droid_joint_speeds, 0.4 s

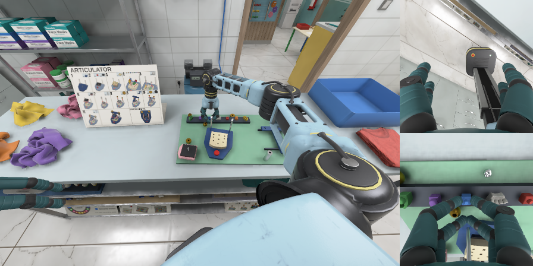R joints 75 47 -83 56 -91 87 -49, 547 -386 43, -12 8 -99, -56 -83 0, 10, tips 18 -13 131, 19 13 131, -19 7 129, -19 -5 128. L joints 125 65 -100 128 -65 98 -27, 350 216 275, 0 0 -100, 0 -100 0, 112, tips 19 66 131, 19 -66 131, -19 -66 131, -19 66 131. Torso joints 738. Base. Head -33 50. Camera 119 -43 574, 54 -35 -76, -55 -84 0

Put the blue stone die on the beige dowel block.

[0.06, 0.04, 0.01, 0.08, 0.00, 0.07, 0.04, 1.00, 0.000, 0.000, 0.000, 0.000, 0.000, 0.000, 0.000, 0.000, 0.000, 0.000, 0.000, 0.000, 0.00, 0.00, 0.00, 0.00, 0.00, 0.00, 0.00, 0.00, 0.000, 0.000, 0.000, 0.000, 0.000, 0.000, 0.000, 0.000, 0.000, 0.000, 0.000, 0.000, 0.000, 0.000, 0.000, 0.000, 0.00, 0.00]
